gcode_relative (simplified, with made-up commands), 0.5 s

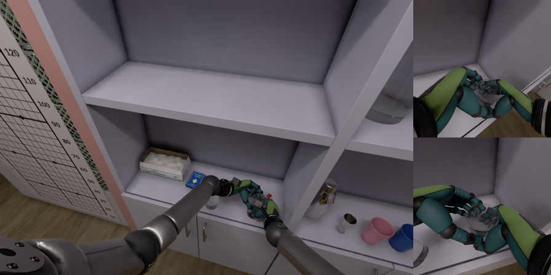R 613 83 56, 18 60 -78, 96 -29 0, 50, tips 12 14 124, 22 78 126, 4 79 126, -12 73 122, -27 87 110. L 615 85 104, -3 -75 -66, -100 2 2, 59, tips 13 -6 125, 21 -79 125, 4 -81 125, -12 -78 122, -27 -79 110. Camera 123 41 858, 65 36 -67, 49 -87 0

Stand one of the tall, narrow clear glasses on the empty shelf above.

T1 G91 G1 X-35.4 Y1.3 Z91.4 A0.1 B-0.1 C2.3 S34.2
T1 M100 (thumb) 1.6 -0.2 -0.1
T2 G91 G1 X-33.0 Y2.5 Z90.7 A0.5 B-0.3 C2.8 S39.8
T2 M100 (thumb) -0.6 -10.5 -1.3
T2 M100 (index) 0.2 8.6 -0.4
T2 M100 (middle) 0.0 6.3 0.2
T2 M100 (ring) 0.0 2.0 0.1
T2 M100 (little) -0.1 2.9 0.0
